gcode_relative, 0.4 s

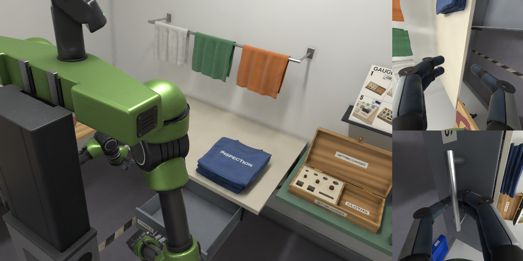R 290 -106 716, 87 -2 -50, 49 -2 87, 0, tips 0 -9 143, 12 -3 143, -12 -3 142. L 410 158 1001, 87 -3 -50, -50 2 -87, 50, tips 0 34 145, 12 -33 147, -12 -33 146. Base. Camera -410 -595 1854, 74 41 -53, 52 -85 8

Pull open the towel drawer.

T1 G91 G1 X-0.4 Y0.1 Z0.0
T1 M100 (thumb) 0.0 -18.2 10.1
T1 M100 (index) 0.0 9.0 5.8
T1 M100 (middle) 0.0 7.5 5.4
T2 G91 G1 X0.0 Y0.0 Z0.0 A0.0 B0.0 C0.0 S50.3
